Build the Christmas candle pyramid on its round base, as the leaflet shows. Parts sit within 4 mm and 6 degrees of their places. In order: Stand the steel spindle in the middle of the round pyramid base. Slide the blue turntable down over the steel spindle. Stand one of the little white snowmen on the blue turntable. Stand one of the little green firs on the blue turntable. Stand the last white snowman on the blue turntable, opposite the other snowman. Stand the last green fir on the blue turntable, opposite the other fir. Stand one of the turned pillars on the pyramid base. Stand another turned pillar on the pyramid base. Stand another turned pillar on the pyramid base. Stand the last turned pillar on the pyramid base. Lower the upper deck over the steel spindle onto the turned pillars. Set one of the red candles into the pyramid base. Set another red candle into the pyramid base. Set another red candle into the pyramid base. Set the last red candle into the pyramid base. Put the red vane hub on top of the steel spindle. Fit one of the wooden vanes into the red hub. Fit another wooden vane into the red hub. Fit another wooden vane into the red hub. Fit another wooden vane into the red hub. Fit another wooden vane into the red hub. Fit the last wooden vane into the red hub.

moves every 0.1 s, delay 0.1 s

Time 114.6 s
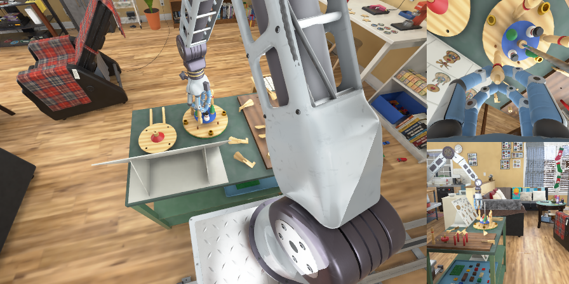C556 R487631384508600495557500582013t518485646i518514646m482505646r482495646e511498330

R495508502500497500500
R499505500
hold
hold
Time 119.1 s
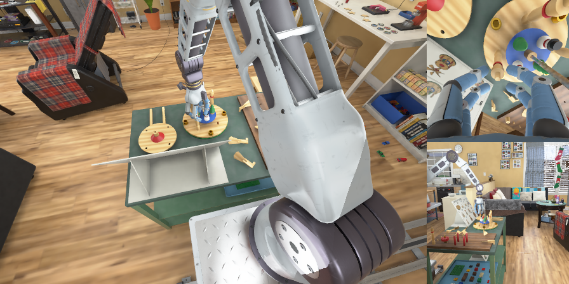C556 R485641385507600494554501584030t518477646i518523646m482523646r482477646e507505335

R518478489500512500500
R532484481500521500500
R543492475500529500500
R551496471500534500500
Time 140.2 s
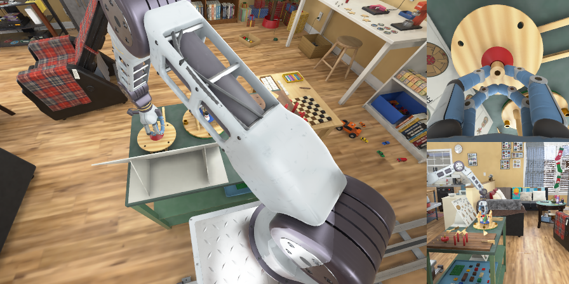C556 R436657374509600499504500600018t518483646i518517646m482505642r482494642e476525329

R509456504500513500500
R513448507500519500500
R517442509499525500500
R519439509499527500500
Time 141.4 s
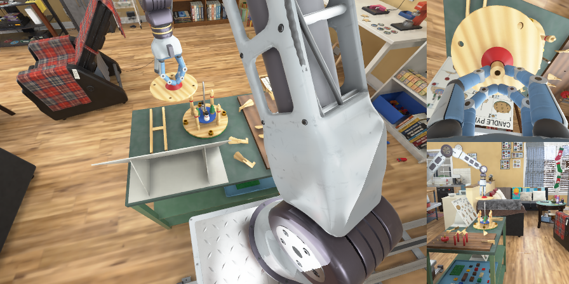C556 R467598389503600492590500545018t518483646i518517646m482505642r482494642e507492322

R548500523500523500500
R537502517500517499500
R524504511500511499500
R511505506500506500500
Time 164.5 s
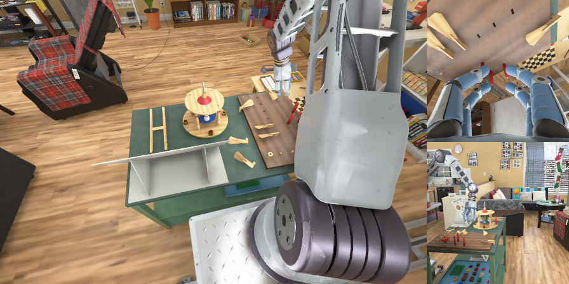C556 R587633412536593499527491596027t518478647i518522647m482522647r482478647e554509346

R520529467494485499500
R512526471495488500500
R505519481496492500500
R503511490498496500500
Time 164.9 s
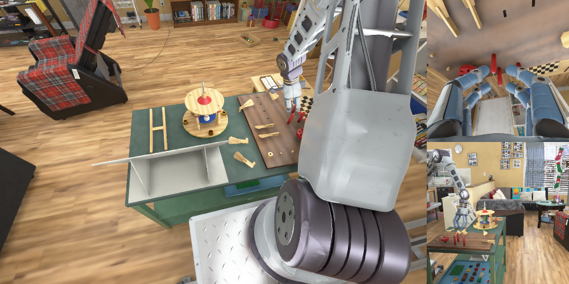C556 R595644400537593499507498600027t518478647i518522647m482522647r482478647e561510345

R501504496
hold
hold
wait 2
R500506500
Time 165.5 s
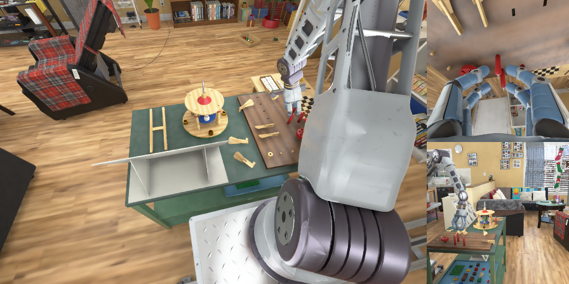C556 R596647397537593499504500600027t518478647i518522647m482522647r482478647e562510345

R500512500
R501519501
R501522501t500502500i500498500m500498500r500502500
R500520500i500499500
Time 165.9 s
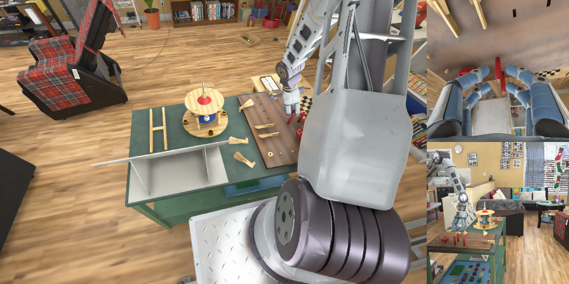C556 R596651397537593498504500600027t518478647i518522647m482522647r482478647e562514348

R500513500t500504499i500494499m500494499r500506499
R500507500t500501500i500499500m500499500r500501500
Rt500501500i500499500m500499500r500501500
Rt500504499i500494498m500494498r500506498
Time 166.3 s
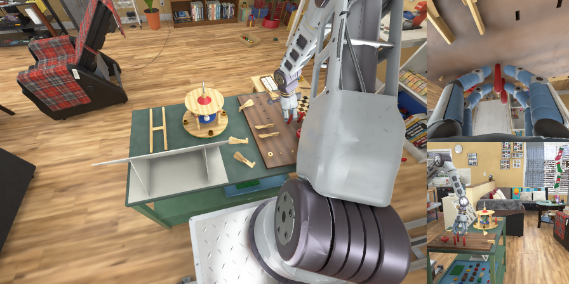C556 R596658397537593498504500600021t518481646i518518646m482518646r482482646e563518350

Rt500501500i500499500m500499500r500501500
Rt500503501i500497501m500497501r500503501
Rt500503501i500498501m500498501r500502501
Rt500504500i500496500m500496500r500504500
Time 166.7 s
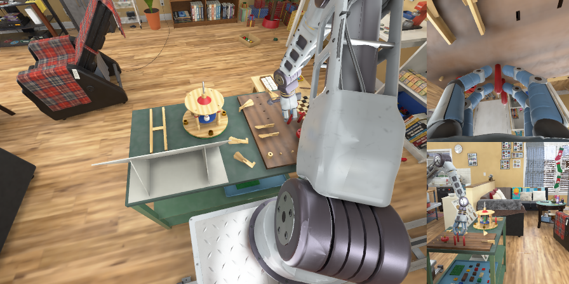C556 R596658397537593498504500600017t518483646i518516646m482516646r482484646e563518350

Rt500506500i500495500m500495500r500505500
Rt500505500i500495500m500499500r500501500
Rt500505500i500495500
Rt500505500i500495500m500500499r500500499
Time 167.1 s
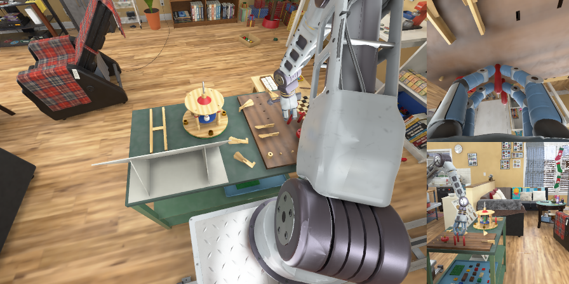C556 R596658397537593499504500600006t518489647i518511647m482514647r482486647e563518350

Rt500505500i500495500
Rt500501499i500499499m500497499r500503499
Rt500503497i500494496m500491497r500509497
Rt500503498i500495497m500492498r500508498
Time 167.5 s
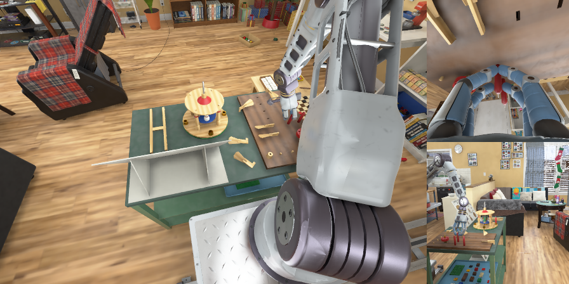C556 R596658397537593498504500600000t518494647i518508647m482515647r482486647e563518350

Rt500505497i500492496m500489496r500511496
Rt500502499i500497499m500495498r500505498
hold
hold
R500499500i500497499
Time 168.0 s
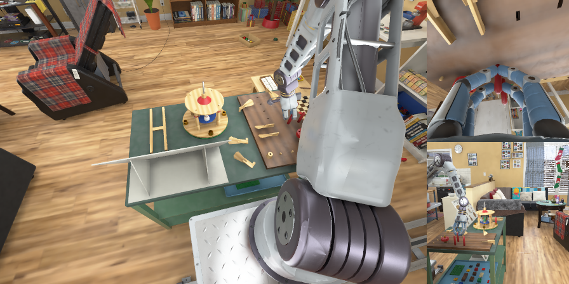C556 R596658397537593498504500600000t518494646i518507646m482513646r482487646e563518350

R500497500
R500492500
R500487500
R499481499
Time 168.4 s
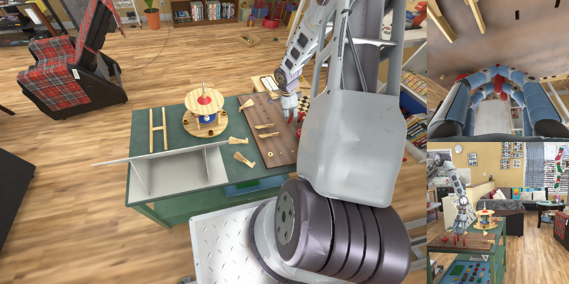C556 R596655397537593499504500600000t518494646i518507646m482513646r482487646e563517349

R498475498
R495468493500499500500
R490462486500498500500
R483456480500496500500
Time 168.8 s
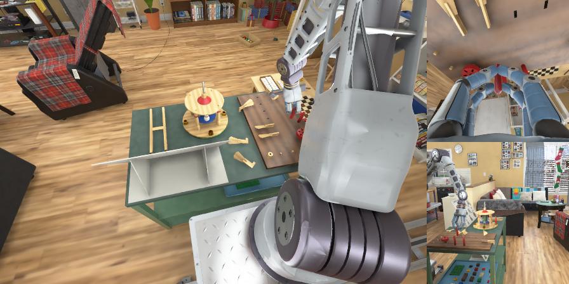C556 R594643395537593499503500600000t518494646i518507646m482513646r482487646e561509344

R477454475499495500500
R468458475499495500500
R461465478500495500500
R452476484500495500500
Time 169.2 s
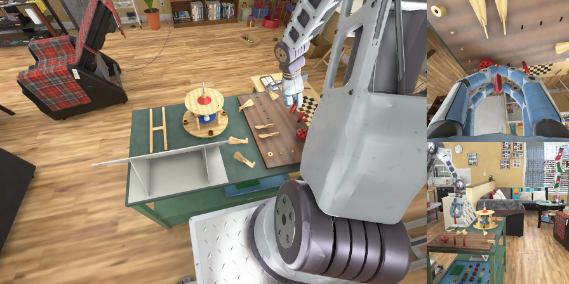C556 R582624385537593502495500600000t518494646i518507646m482513646r482487646e554492330

R445486489499495500500
R439495494499495500500
R437499496500495500500
R436501497500495501500
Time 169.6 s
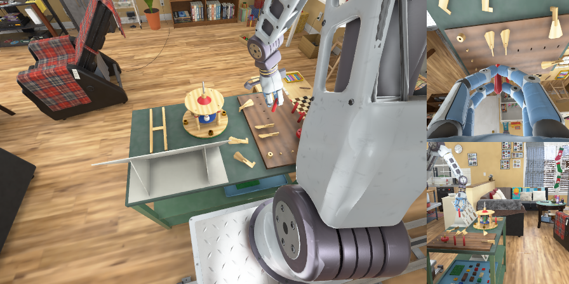C556 R558619381538592505487500599000t518494646i518507646m482513646r482487646e541485322

R436500497499495501500
R436500498499495501500
R436500497500495500500
R436500497500495500500
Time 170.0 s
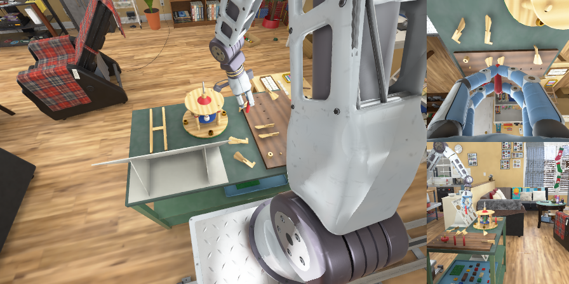C556 R530619379537593507480500598000t518494646i518507646m482513646r482487646e526485320

R436501497500494501500
R437501498500494501500
R436500497500495501500
R436500497500495501500
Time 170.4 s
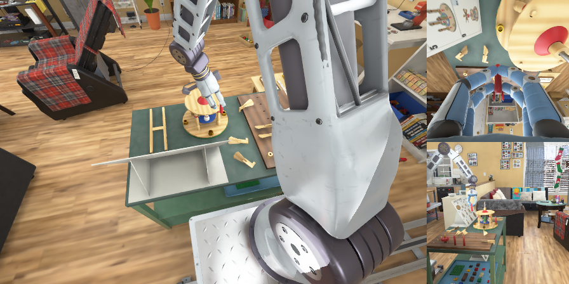C556 R502619378536592511472500596000t518494646i518507646m482513646r482487646e511488319

R437501498500495500500
R441507501499495500500
R445515506500494501500
R452525512500494501500
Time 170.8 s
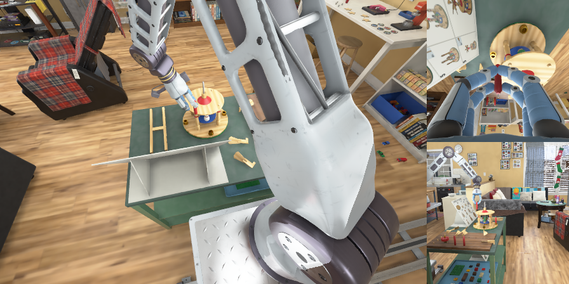C556 R475621378536593513464501593000t518494646i518507646m482513646r482487646e497495318

R459535518500494500500
R469542523500495500500
R478543524500495501500
R490539522501496501500
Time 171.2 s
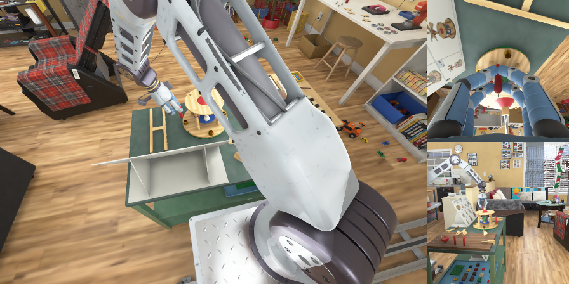C556 R458637386535592516457501590000t518494646i518507646m482513646r482487646e484511325

R500531518501497501500
R508521513
R510513509
R508506505
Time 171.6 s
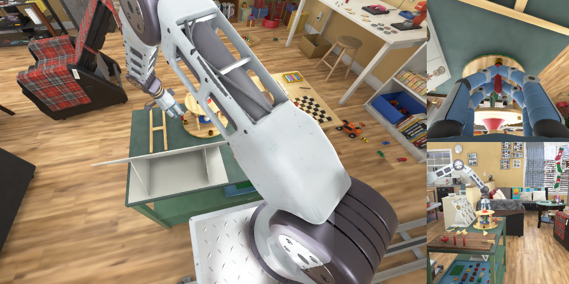C556 R459649393533593517454500589000t518494646i518507646m482513646r482487646e481523332

R505503503
R502501501
R501501500
hold
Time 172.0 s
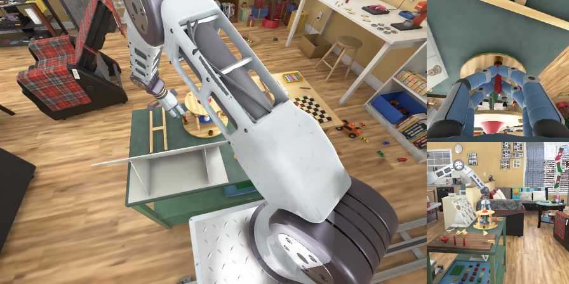C556 R460650394533593517454500589000t518494646i518507646m482513646r482487646e482524333

R500500500
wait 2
R500503501
R500507502499500499500
R500508501
R499506500
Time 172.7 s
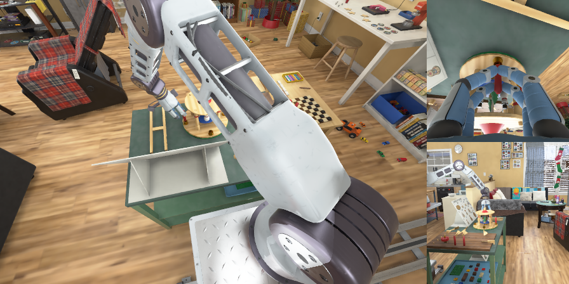C556 R460651395533593517454500589000t518494646i518507646m482513646r482487646e482526334

R499503500
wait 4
Rt500501500i500498499m500496499r500504499
Rt500496500i500504500m500499499r500500499
Rt500490501i500510501m500504500r500496500
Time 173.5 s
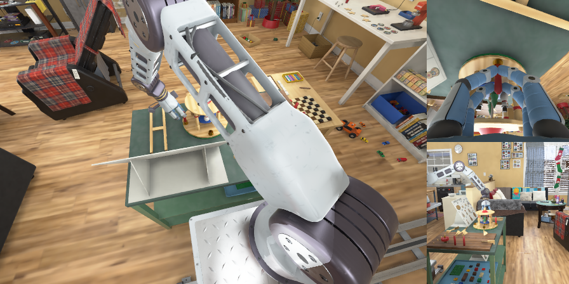C556 R460653395534593517454501589000t518494646i518507646m482513646r482487646e481527334

Rt500489501i500511501m500505500r500495500
Rm500505501r500495501
Rm500502500r500497500
Rm500501500r500499500
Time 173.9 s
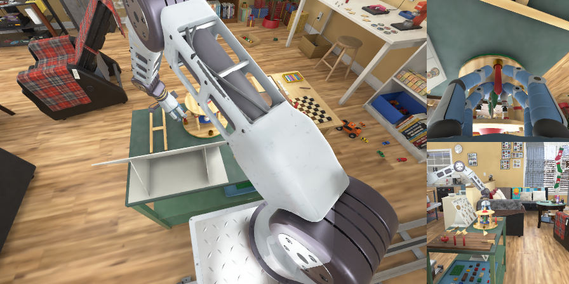C556 R460653395534593517454501589018t518482647i518517647m482518646r482482646e481527334

hold
R500498500
R500494500
R499491500
R499490499
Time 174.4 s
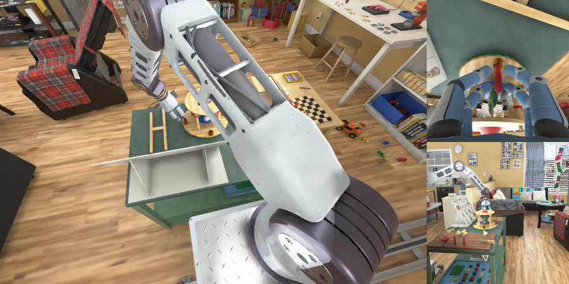C556 R460652395534593517454501589020t518482647i518518647m482519646r482481646e482526334

R499492499
hold
hold
hold
